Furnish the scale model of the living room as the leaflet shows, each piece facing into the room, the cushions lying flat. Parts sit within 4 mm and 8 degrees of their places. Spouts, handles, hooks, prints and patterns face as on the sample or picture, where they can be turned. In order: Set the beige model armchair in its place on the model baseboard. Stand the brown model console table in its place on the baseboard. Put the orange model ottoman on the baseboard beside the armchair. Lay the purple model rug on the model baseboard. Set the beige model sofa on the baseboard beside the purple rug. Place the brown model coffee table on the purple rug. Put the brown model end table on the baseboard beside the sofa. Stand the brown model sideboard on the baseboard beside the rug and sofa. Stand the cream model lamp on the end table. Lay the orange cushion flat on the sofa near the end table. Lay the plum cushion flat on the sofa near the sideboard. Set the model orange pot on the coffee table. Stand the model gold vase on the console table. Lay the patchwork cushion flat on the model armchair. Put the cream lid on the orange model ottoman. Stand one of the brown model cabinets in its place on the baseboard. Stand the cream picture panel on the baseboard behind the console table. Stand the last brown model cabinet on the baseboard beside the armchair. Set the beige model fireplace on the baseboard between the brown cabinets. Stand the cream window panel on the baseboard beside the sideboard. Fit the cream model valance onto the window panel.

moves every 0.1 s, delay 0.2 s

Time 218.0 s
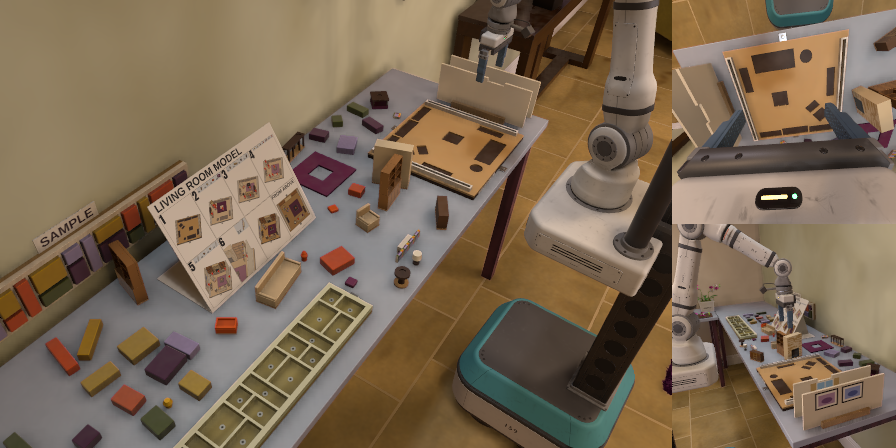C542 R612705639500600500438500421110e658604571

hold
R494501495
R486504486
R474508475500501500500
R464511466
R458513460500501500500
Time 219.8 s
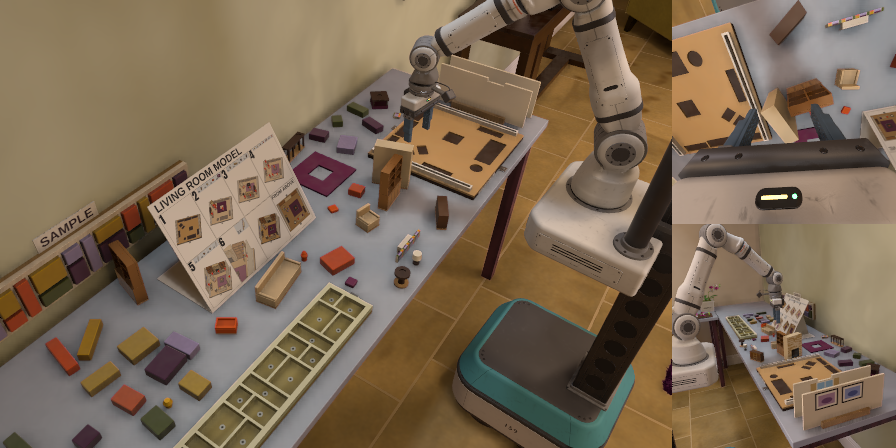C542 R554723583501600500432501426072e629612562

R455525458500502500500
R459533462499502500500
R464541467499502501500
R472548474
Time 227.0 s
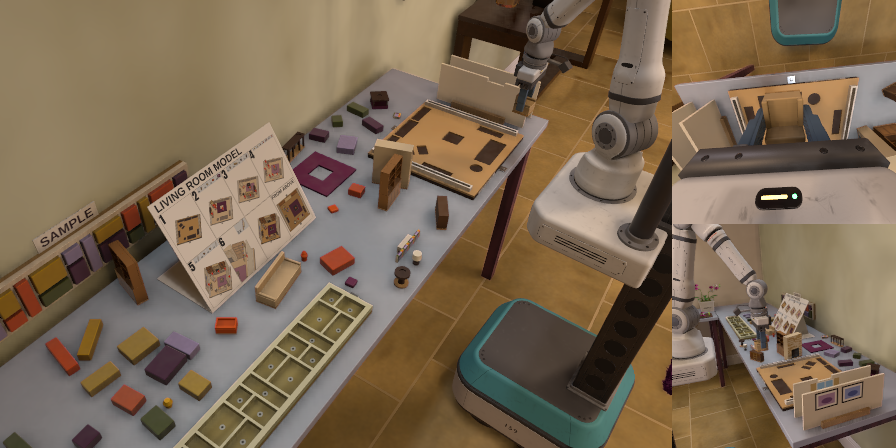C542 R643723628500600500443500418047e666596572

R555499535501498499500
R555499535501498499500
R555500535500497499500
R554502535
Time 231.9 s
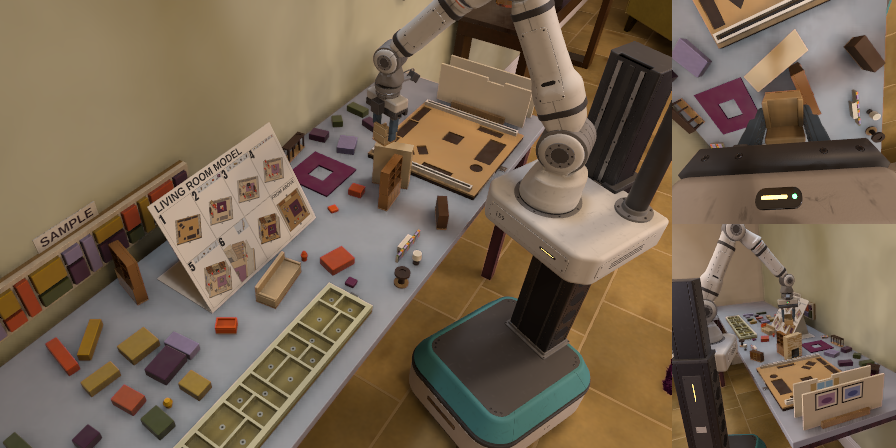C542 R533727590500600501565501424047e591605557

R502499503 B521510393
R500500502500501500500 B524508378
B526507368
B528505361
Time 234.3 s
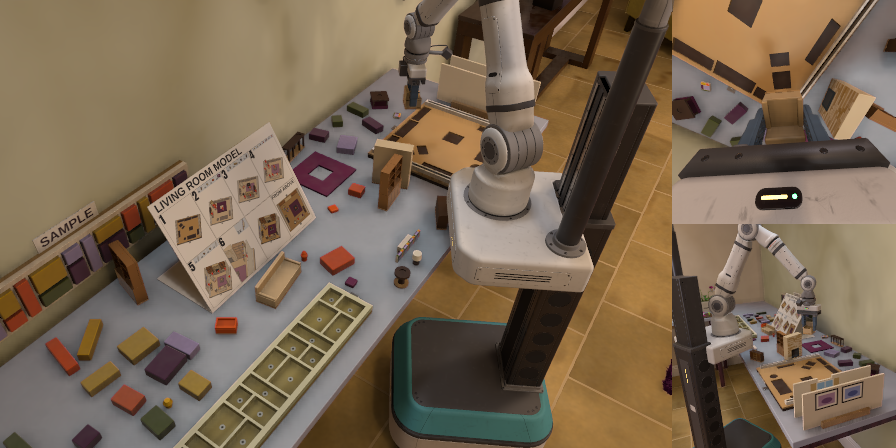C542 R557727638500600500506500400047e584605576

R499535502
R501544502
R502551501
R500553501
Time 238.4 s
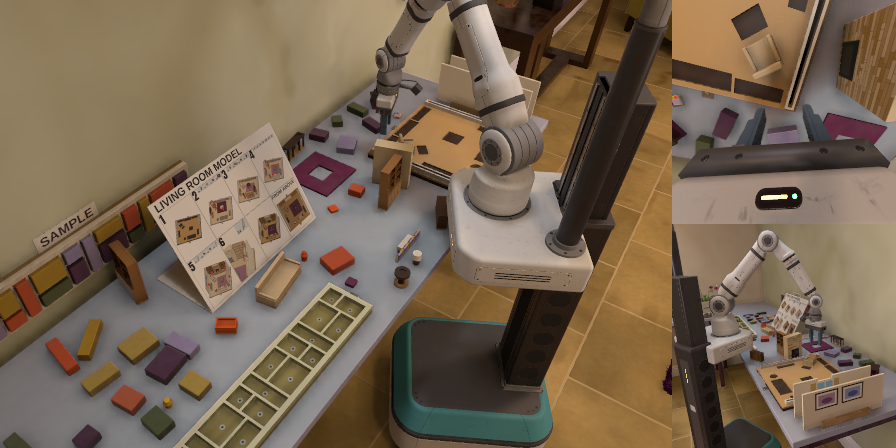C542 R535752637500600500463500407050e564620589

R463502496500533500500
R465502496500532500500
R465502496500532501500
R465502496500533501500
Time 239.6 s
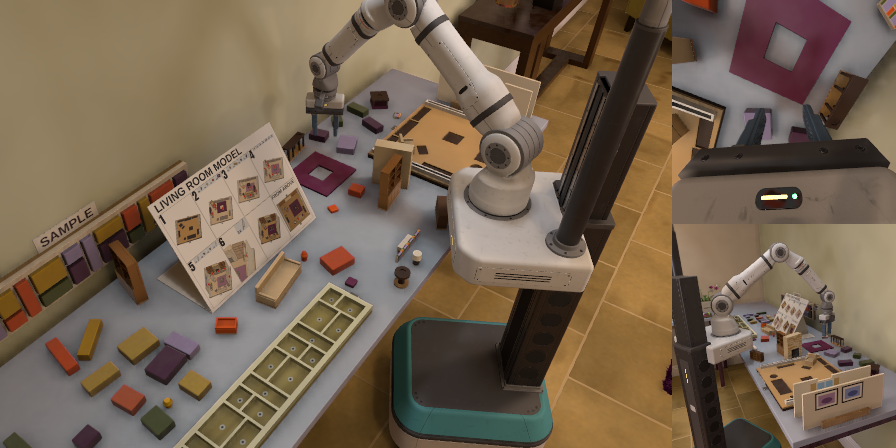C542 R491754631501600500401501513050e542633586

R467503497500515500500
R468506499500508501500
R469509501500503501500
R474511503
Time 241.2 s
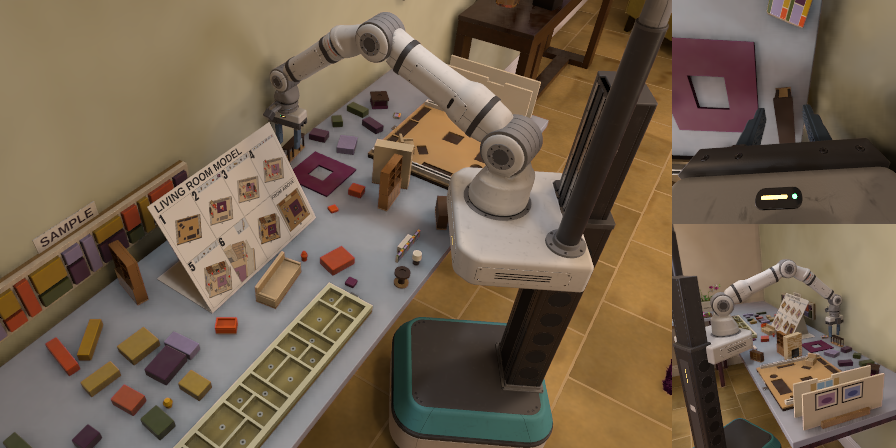C542 R464766631500600500411500545050e527656587

hold
hold
R500500500500500500471
hold
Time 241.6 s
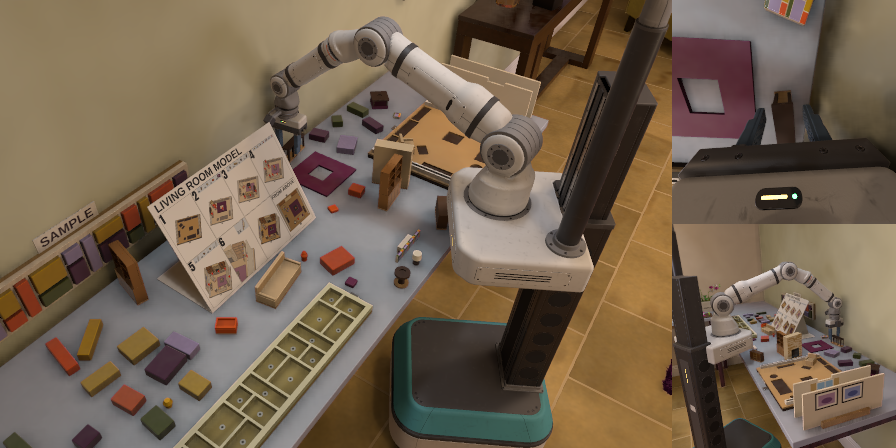C542 R464769631500600500411500545050e526657587

hold
hold
hold
hold
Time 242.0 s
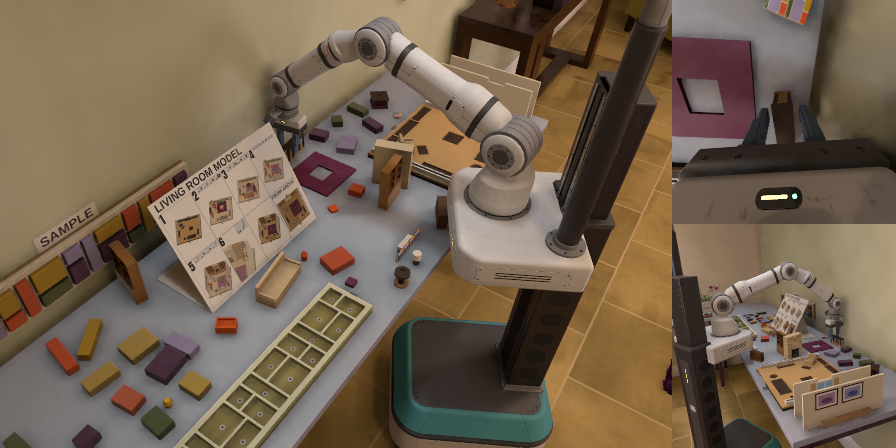C542 R464769631500600500411500545031e526657587

hold
hold
R500487500
R504475500
R522472497
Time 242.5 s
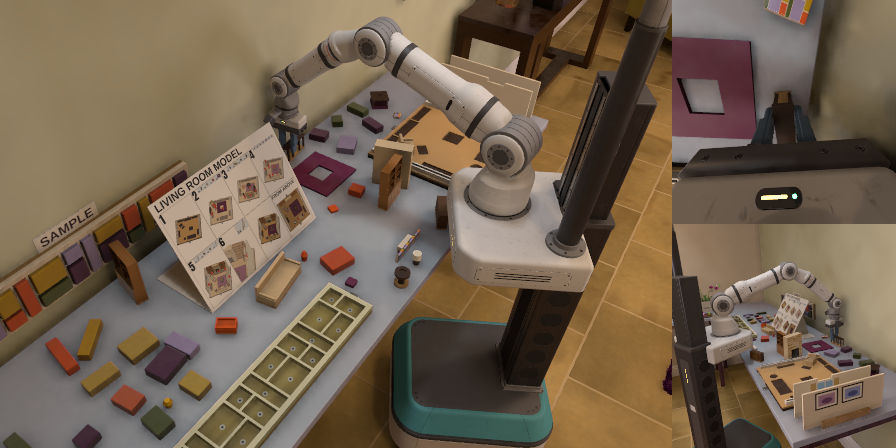C542 R464769631500600500411500545025e527657587

R543478495500499500500
R557483497500495500500
R560486500500491500500
R555490502500489499500
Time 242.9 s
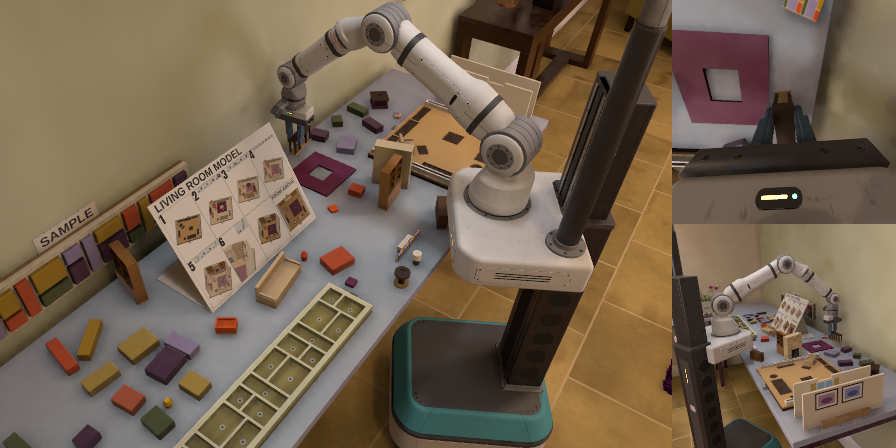C542 R476759630499600500410499544025e535641585

R549492503500488499500
R549492503499485499500
R554490502499481499500
R559489501500478500500
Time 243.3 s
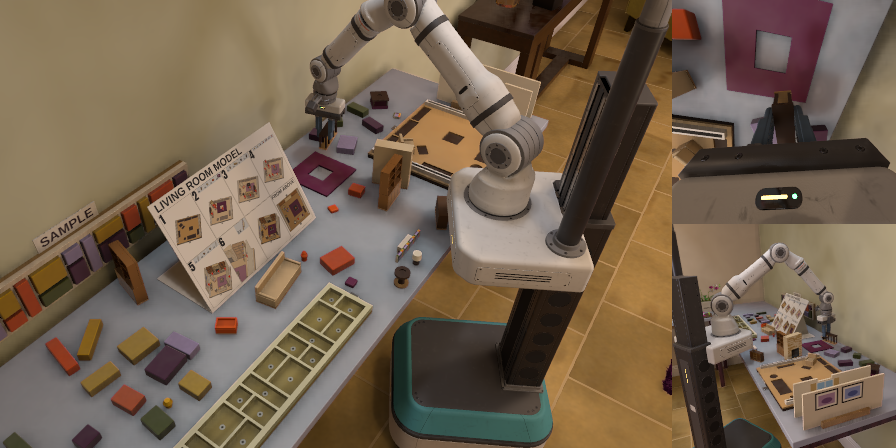C542 R498755631499600500404499529025e547629586

R563489498500476500500
R564490495500474500500
R564490492500473499500
R564490488500473499500
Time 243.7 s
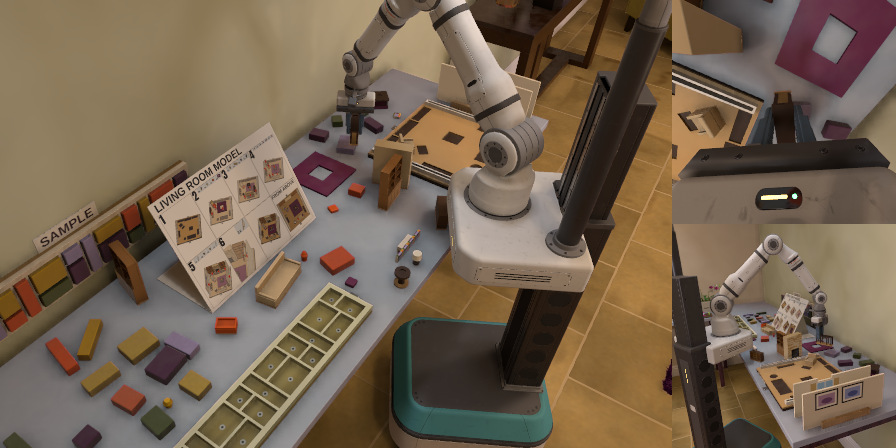C542 R522751631499600500400499497025e561619585

R562490485500473499500
R557492484500475500500
R550493483500478499500
R545495482500481499500
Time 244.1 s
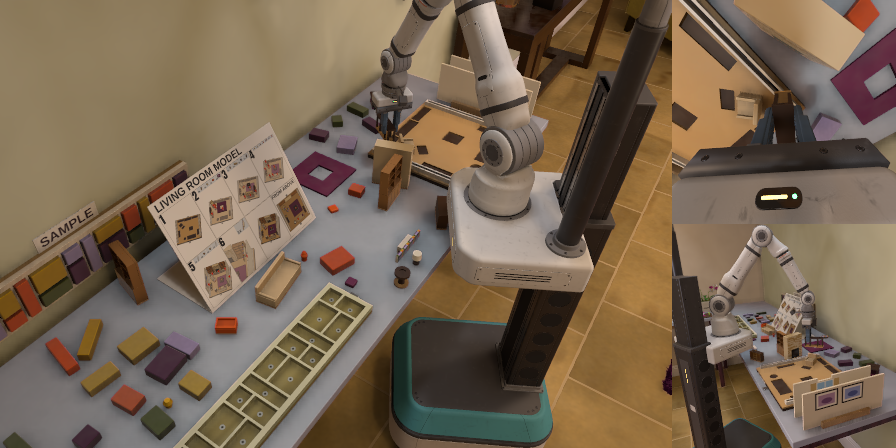C542 R545747627499600500406499465025e572612583

R544498481500482499500
R549504479500481500500
R552512477500480500500
R547525479500481500500
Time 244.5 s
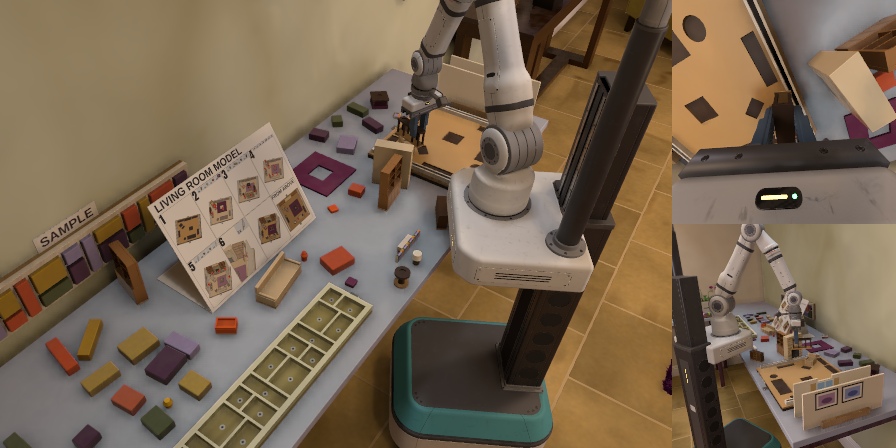C542 R567746618500600500422500437025e585605577

R535535484500483499500
R520536491499489499500
R509529496500494499500
R503516499500497500500
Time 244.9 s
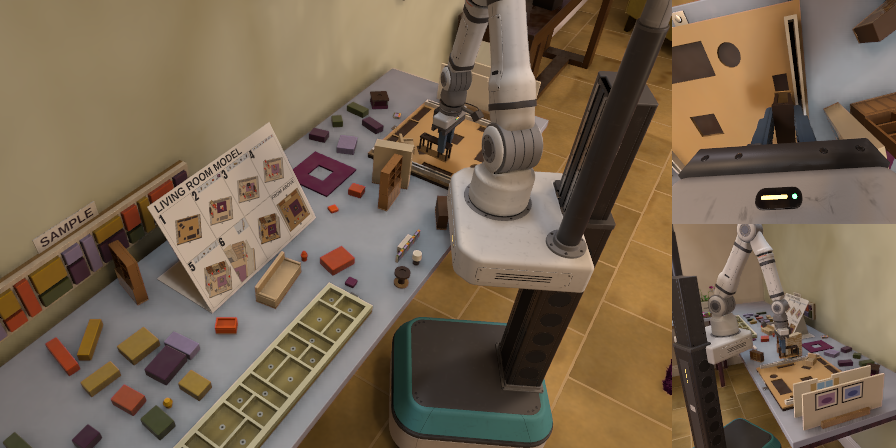C542 R584757611500600500441500419025e590610587

hold
R499500500500500500500
hold
hold
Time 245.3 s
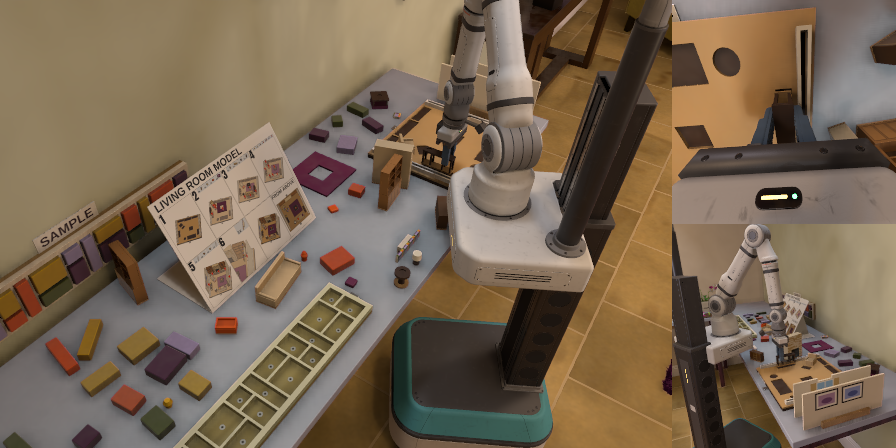C542 R586763610500600500444500417025e590613591

hold
R500501500
R500504500501501500500
R499506500
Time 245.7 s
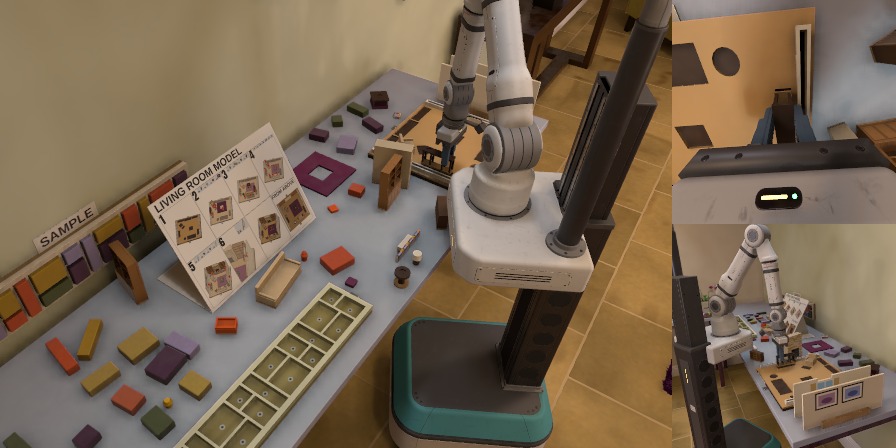C542 R585763610500600500444500417025e590613592

R500506500
R500505500
R500505500
R500505500
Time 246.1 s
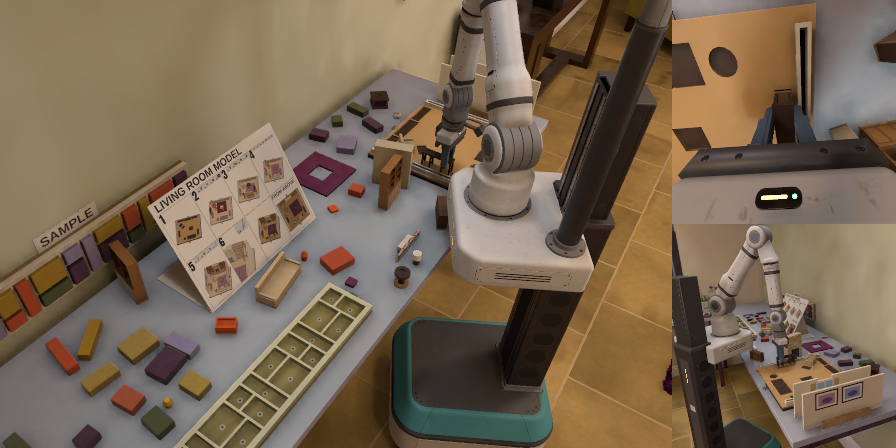C542 R585765610500600500443500418025e589615594

R500504500
hold
hold
R500500500
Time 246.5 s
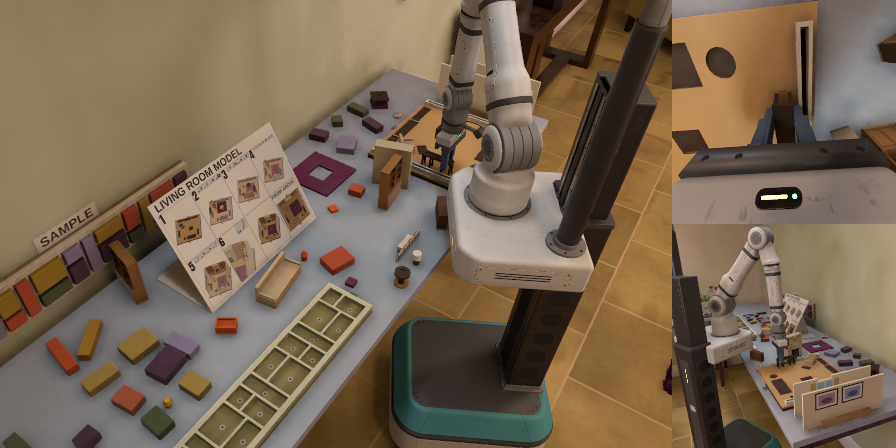C542 R585766610500600500443500418025e589616595

hold
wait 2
R500500500500500500513
hold
hold
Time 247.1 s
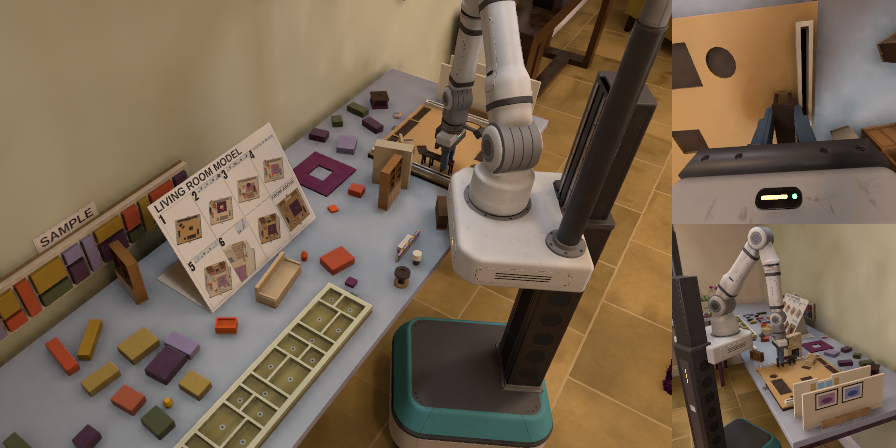C542 R585766610500600501443501418025e589616595

hold
hold
hold
hold
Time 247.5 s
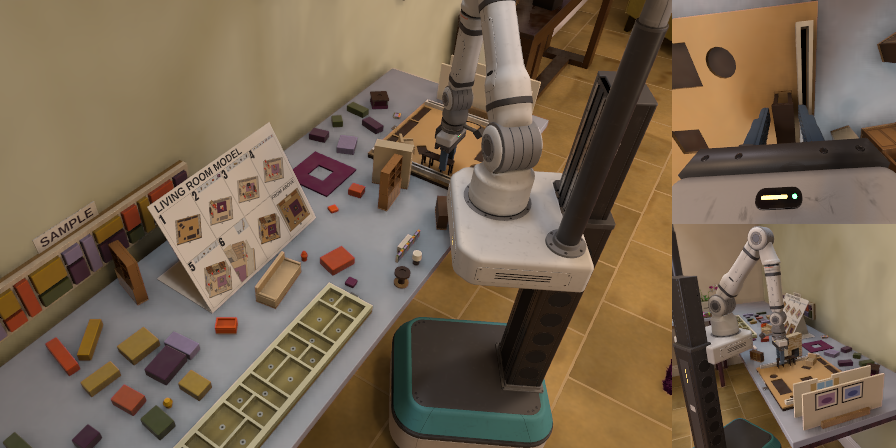C542 R585766610500600501443501418038e589616595

hold
R500487500
R499473499500500500534
R495456495500499500500
R488448490500497500500
R474449488500493500500
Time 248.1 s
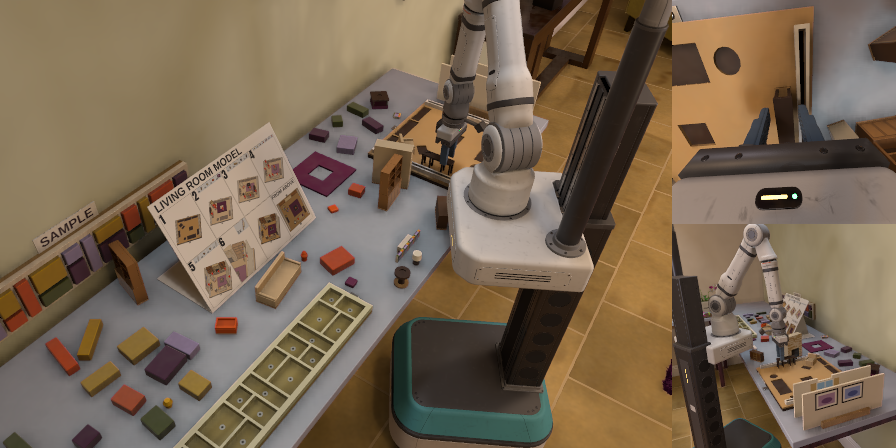C542 R585757609500600501443501418043e590609585

R460457488500489500500
R446471488499486500500
R439484487499485500500
R438496480499484500500
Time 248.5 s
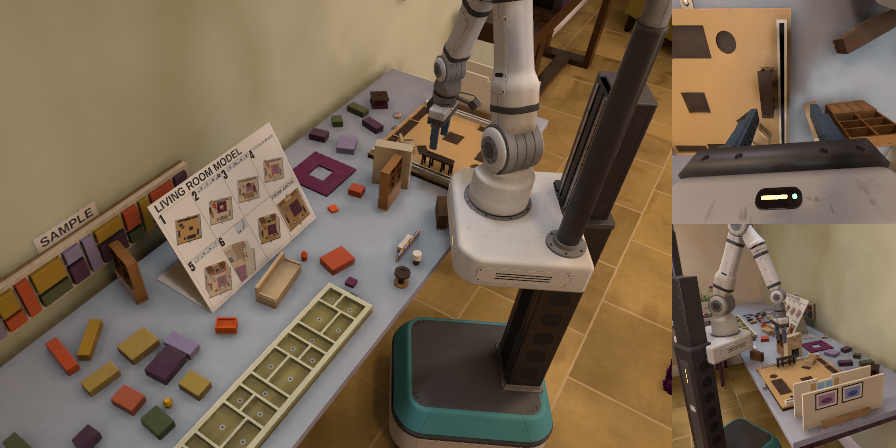C542 R570739604500600501455501411072e588599564

R440502473500483501500
R445505463500482501500
R449506457500481501500
R454506451499480500500
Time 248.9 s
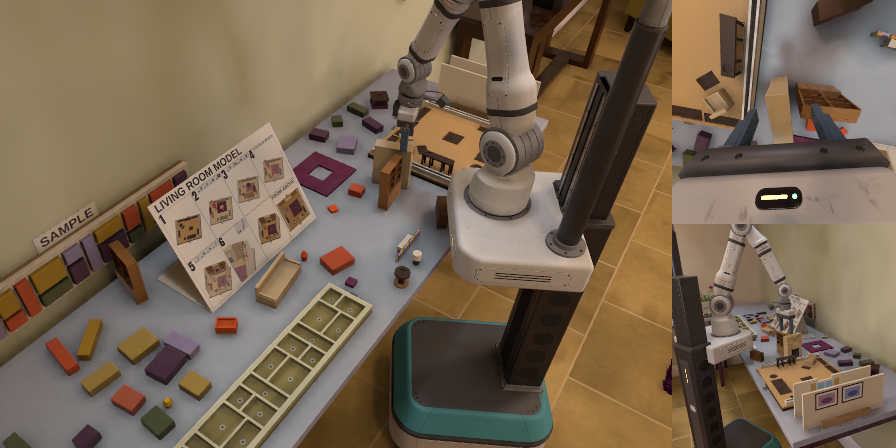C542 R549738596500600501474501403072e580599560

R458506448499479501500
R463507444499479501500
R467508442499479501500
R472508439499478500500
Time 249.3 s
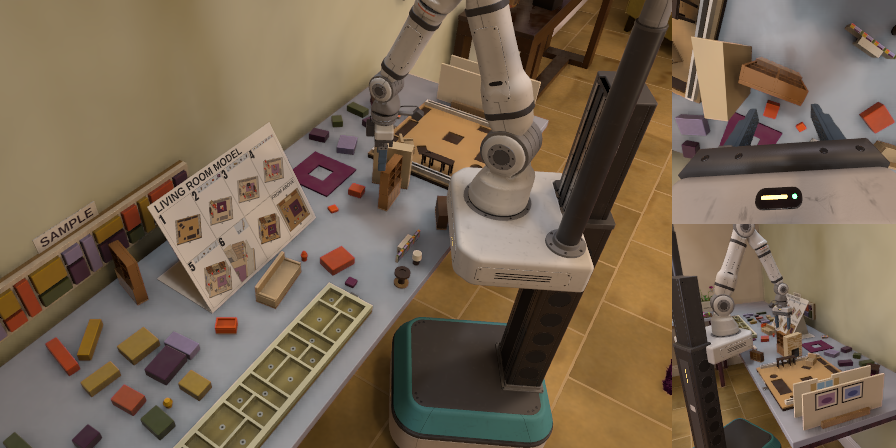C542 R529740573500600501506501400072e568601551

R475508438499477500500
R477508438499477501500
R474509441499478501500
R466509445499478500500
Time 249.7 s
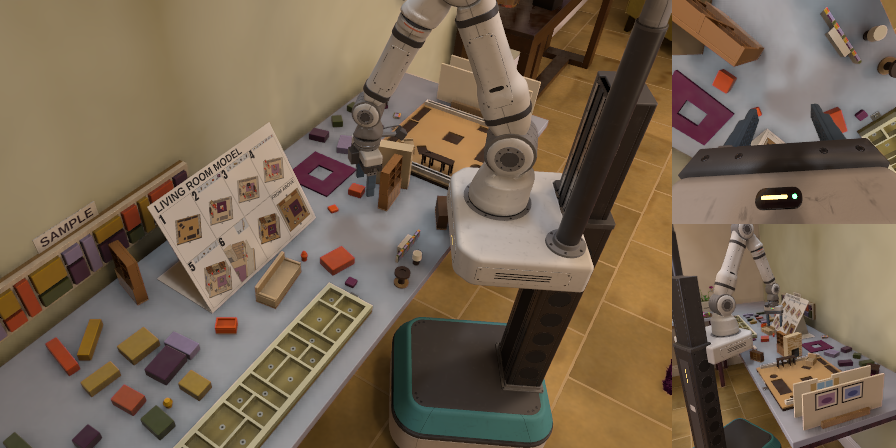C542 R519743552501600501532500405072e562602543

R458509450499477500500
R453509452499477500500
R452508453499477500500
R452508452500478501500
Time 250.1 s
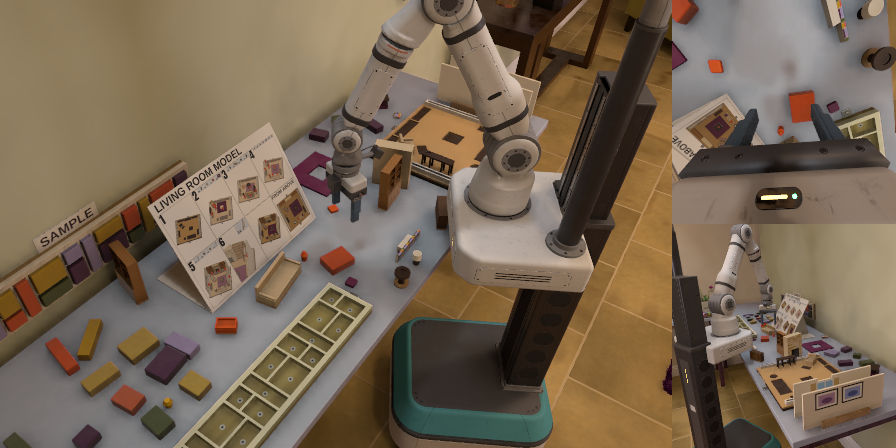C542 R505746530500600500560500420072e552606532

R452509452500478501500
R453509452499479500500
R453509453499479500500
R452508454499480500500
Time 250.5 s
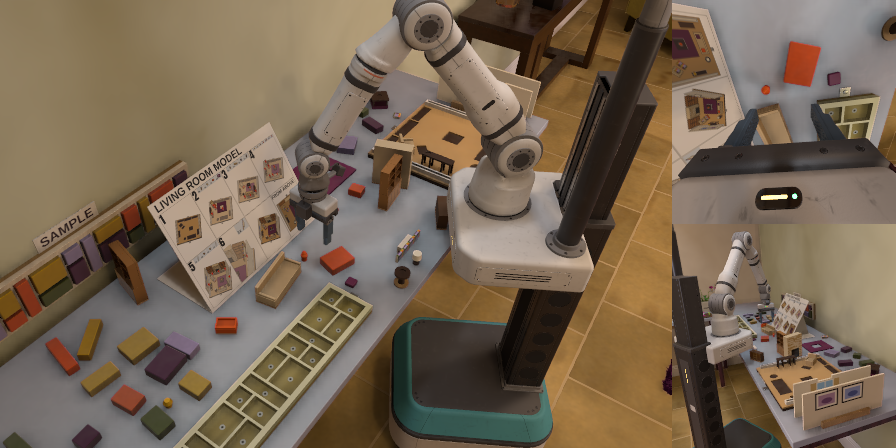C542 R486749511500600501582500442072e541614522

R453508453499481501500
R453508453499482501500
R453509453500482501500
R453511454500483500500
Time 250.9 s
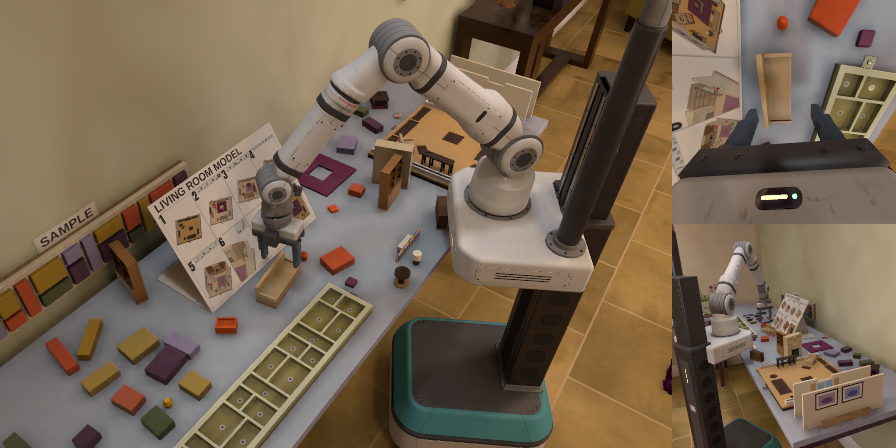C542 R467752491500600500594500467072e530626511

R454514455500485500500
R457519458499487501500
R463524463499488501500
R474526475499491501500
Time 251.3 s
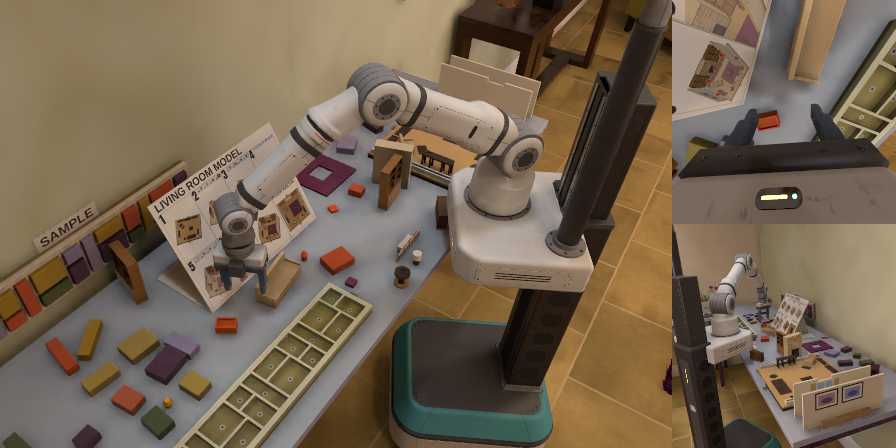C542 R446758471501600500600499492072e518649499

R486523486500495500500
R494514495500498501500
hold
hold
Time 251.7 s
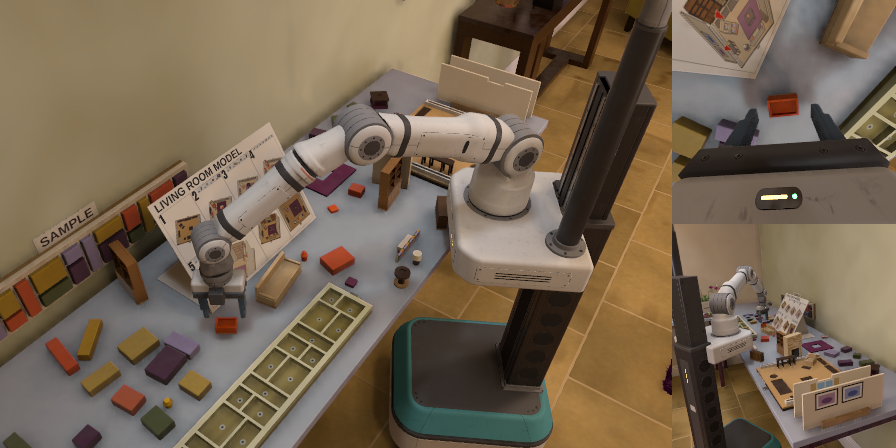C542 R438766463501600501600499501072e513664495

hold
R501504499
R501509497500499500500
R501514497
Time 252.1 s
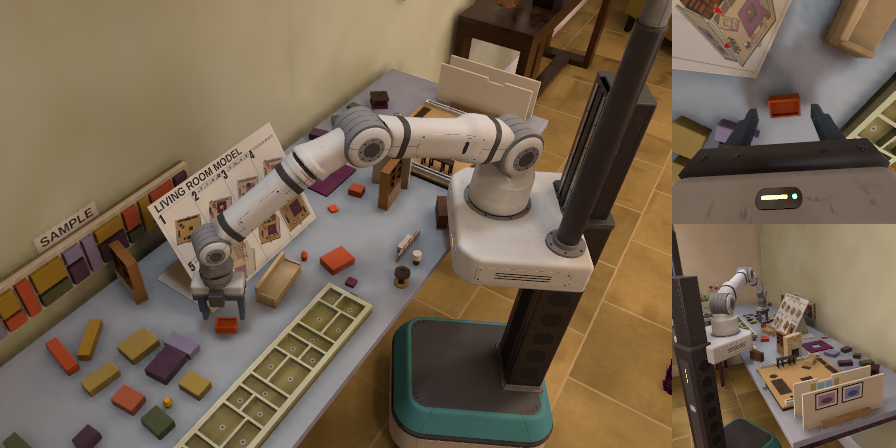C542 R438767463500600500600500501072e513664495

R500517499
R500516501
R500514501
R500507500
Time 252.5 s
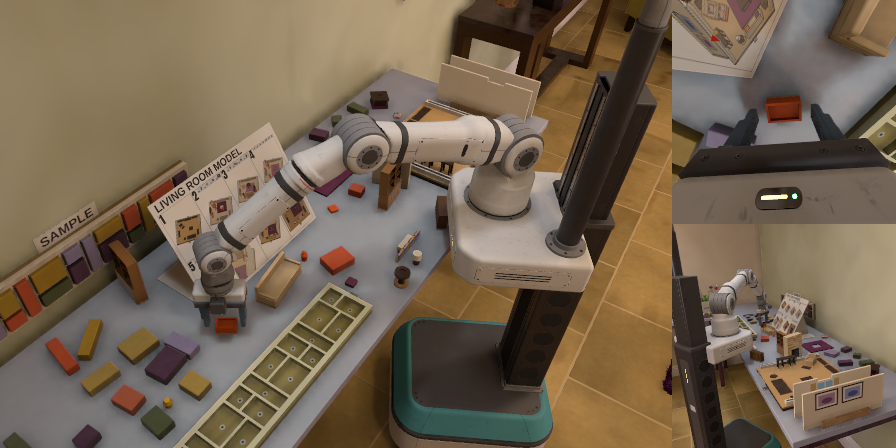C542 R438773462500600500600500502072e513667494

hold
hold
R500500500500500500472
hold
hold
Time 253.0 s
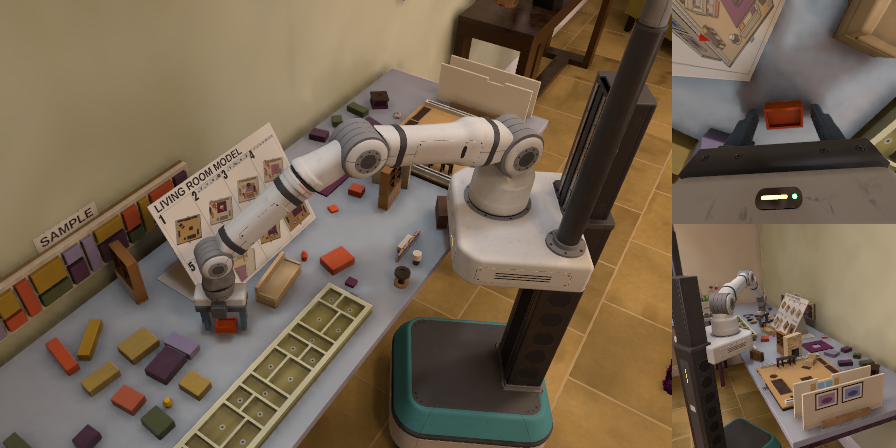C542 R438775462500600500600500502072e512670494

hold
hold
hold
hold
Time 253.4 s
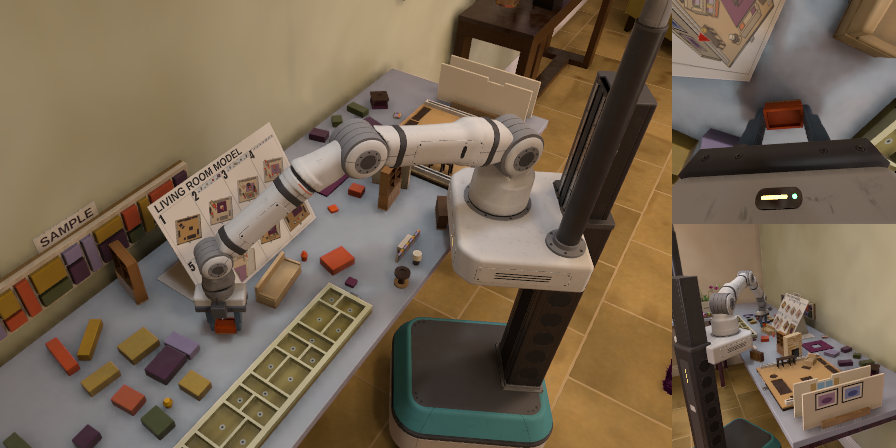C542 R438775462500600500600500502047e512670494

R501499500500500500496
hold
hold
R500500500
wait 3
R501488501
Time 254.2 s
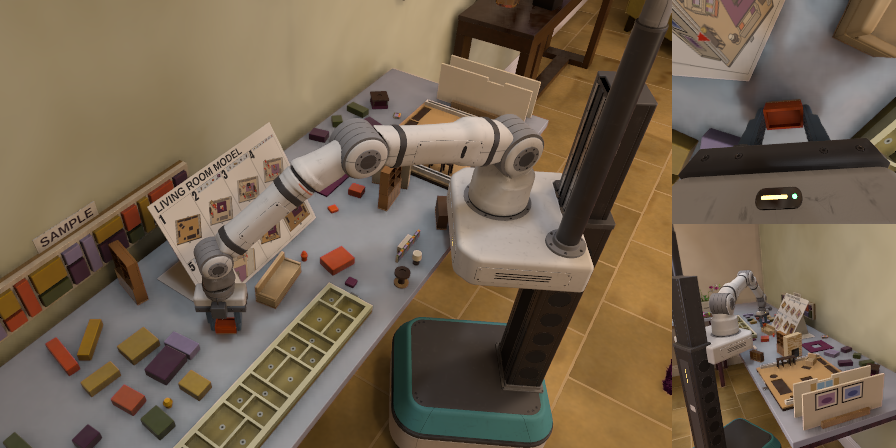C542 R438775462500600500600500502047e512670494

R502474503
R509460512500502500500
R518456523500504500500
R527460535500506500500
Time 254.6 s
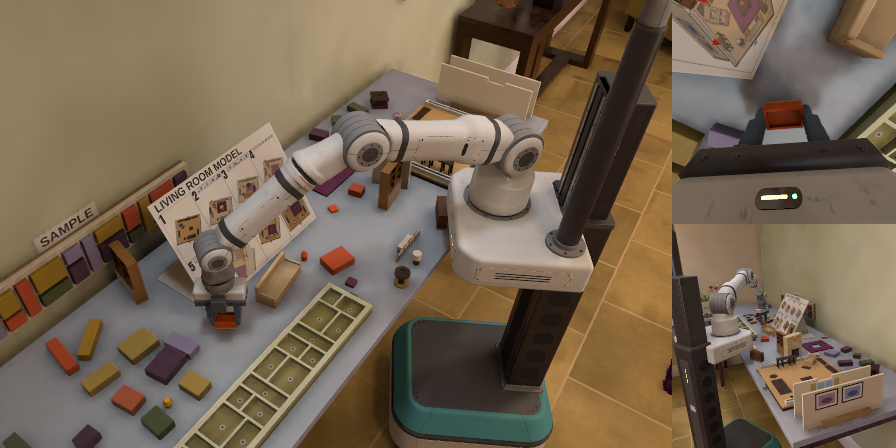C542 R439769463500600500600500502047e513666494

R533469543500508499500
R536478548500509499500
R538483550500509499500
R539487551501510499500
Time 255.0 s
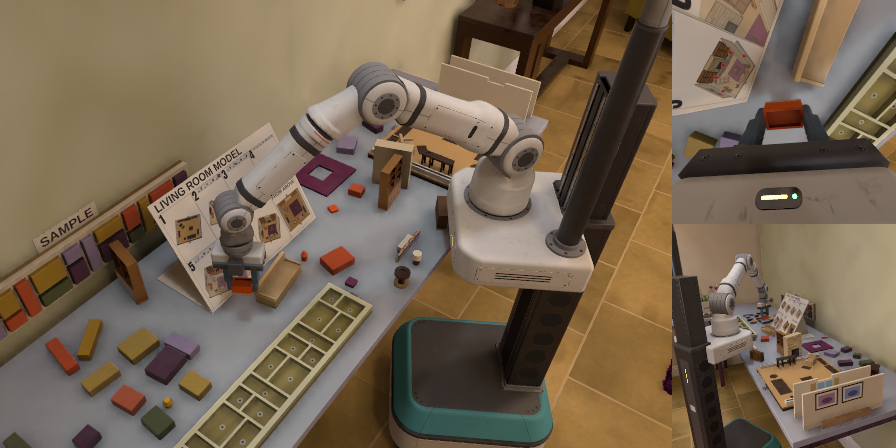C542 R450754478500600500600500492047e520643502

R539490551501511499500
R539492551500511500500
R539492552500511500500
R539491552500512500500
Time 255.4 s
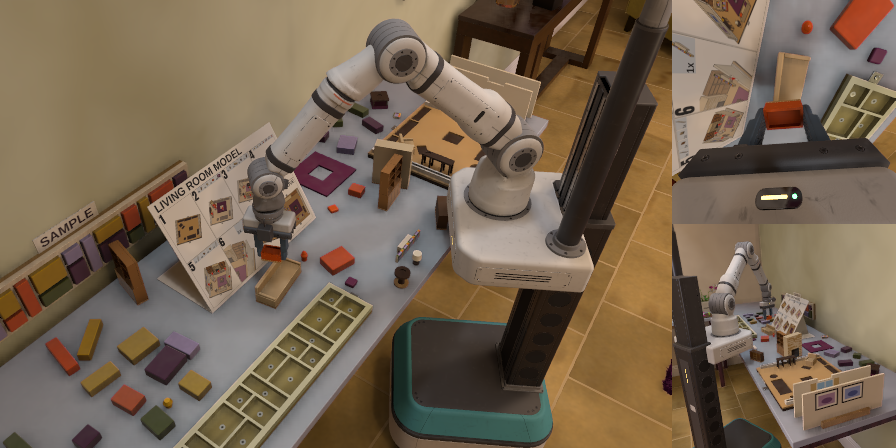C542 R468749502500600500597500476047e531624516

R538491551501512499500
R538491551501513499500
R539491551501513499500
R539491552500513500500
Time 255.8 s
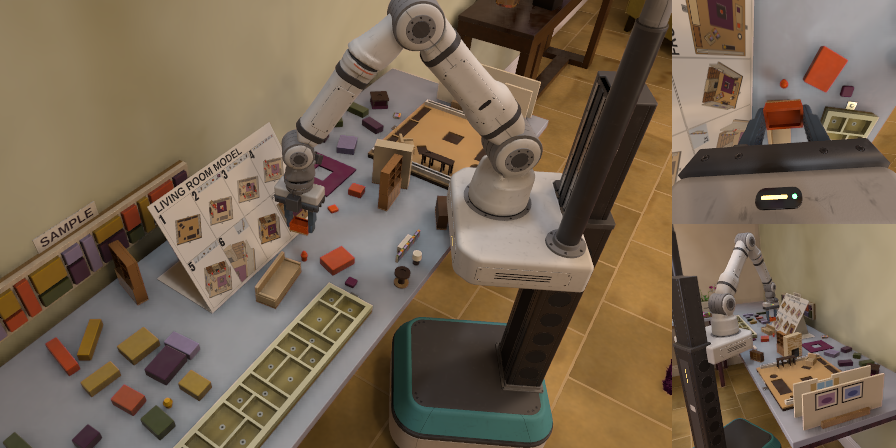C542 R482746520500600500593500462047e538616525

R538491551500513500500
R538491551500513499500
R538491551501513499500
R539492552501514500500
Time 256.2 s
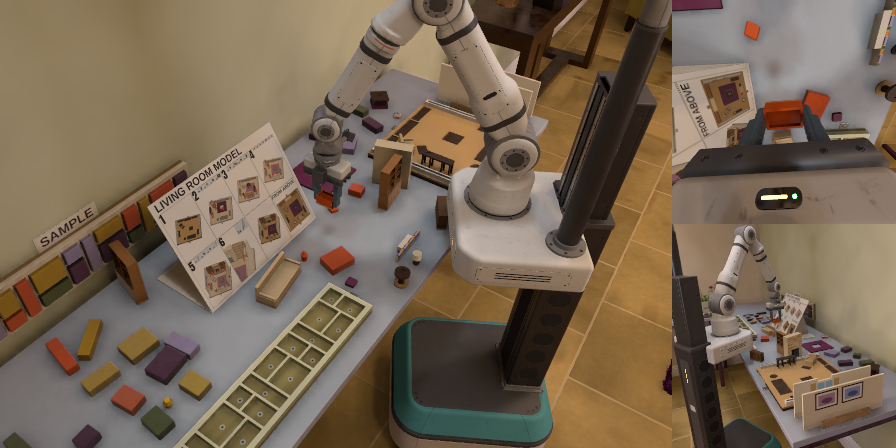C542 R498742541500600499584500445047e549608536

R539492552501514500500
R538491552500514499500
R538491552500513499500
R538491552501513499500
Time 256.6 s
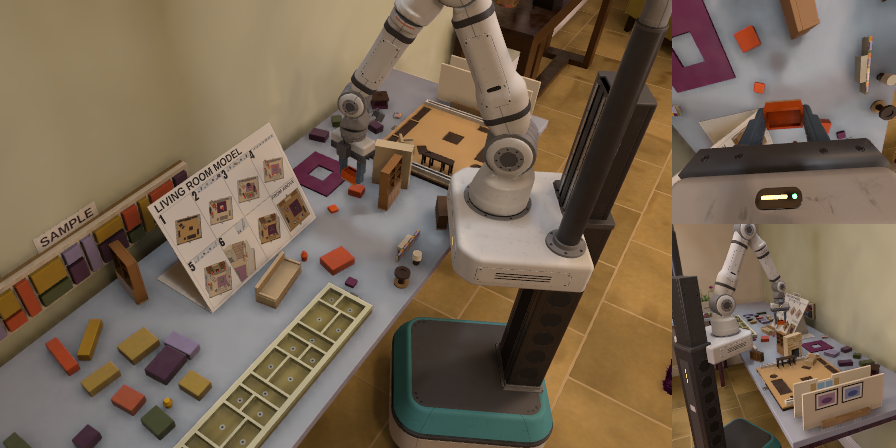C542 R514739562499600500571500430047e560603545

R538491552501514500500
R537491552501514500500
R538492553501513499500
R538492553501512499500
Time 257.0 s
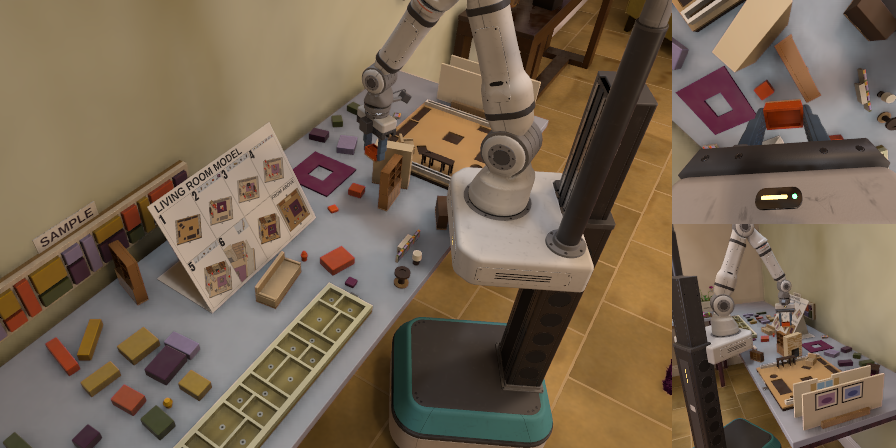C542 R531735586499600499554500416047e573600554

R538492553500512499500
R537491554500512500500
R537493554501512499500
R537498554501512499500
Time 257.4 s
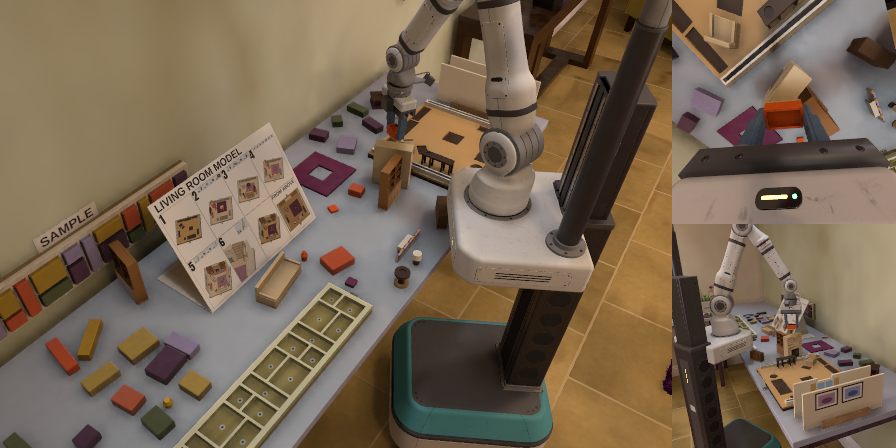C542 R545732604500600499541499409047e579599560

R537506552501511499500
R535519549500511500500
R531533544500510500500
R525546536500509499500
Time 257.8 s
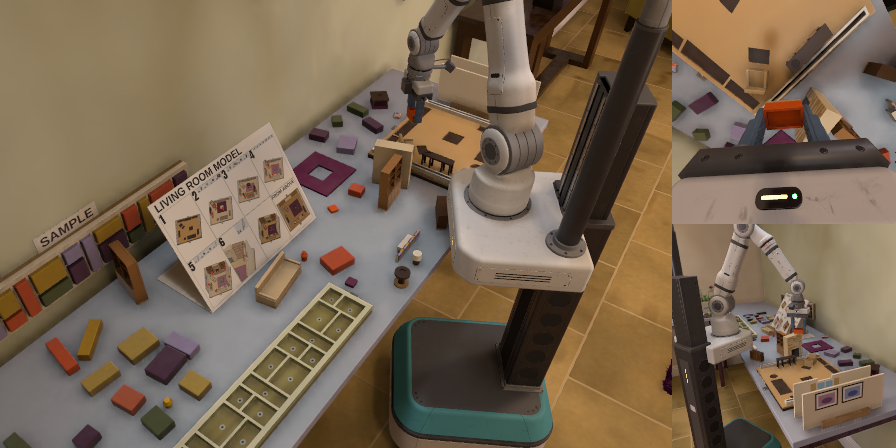C542 R560733625500600500525500403047e584602570

R518555527501509499500
R511558517501508499500
R506556511501507500500
R502545506
